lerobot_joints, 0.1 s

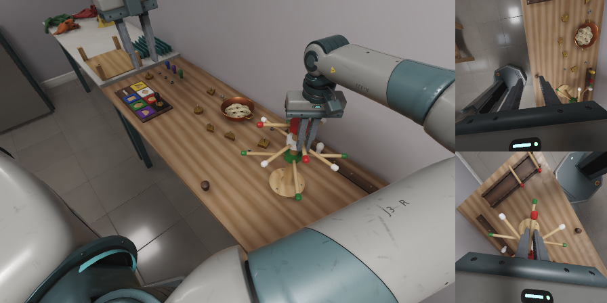R joints 107 42 -107 102 -79 83 30, 610 -239 307, 0 0 -100, -46 89 0, 11. L joints 128 42 -103 108 120 -93 136, 520 210 498, 0 0 -100, 95 -31 0, 44. Torso joints 762. Base. Camera 113 -325 803, 56 39 -74, 52 -85 -5
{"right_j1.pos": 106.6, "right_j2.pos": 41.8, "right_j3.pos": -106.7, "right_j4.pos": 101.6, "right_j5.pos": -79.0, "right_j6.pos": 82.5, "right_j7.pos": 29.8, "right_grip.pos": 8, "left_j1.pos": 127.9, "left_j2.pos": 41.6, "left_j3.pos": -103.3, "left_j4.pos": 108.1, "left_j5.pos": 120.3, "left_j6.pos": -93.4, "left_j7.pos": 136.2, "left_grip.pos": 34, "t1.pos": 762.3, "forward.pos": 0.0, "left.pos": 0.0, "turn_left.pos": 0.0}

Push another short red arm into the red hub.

{"right_j1.pos": 105.9, "right_j2.pos": 39.8, "right_j3.pos": -106.3, "right_j4.pos": 98.2, "right_j5.pos": -79.0, "right_j6.pos": 82.3, "right_j7.pos": 28.6, "right_grip.pos": 0, "left_j1.pos": 127.7, "left_j2.pos": 41.6, "left_j3.pos": -103.4, "left_j4.pos": 107.7, "left_j5.pos": 120.2, "left_j6.pos": -93.4, "left_j7.pos": 135.9, "left_grip.pos": 34, "t1.pos": 762.3, "forward.pos": -0.1, "left.pos": -0.1, "turn_left.pos": 0.0}
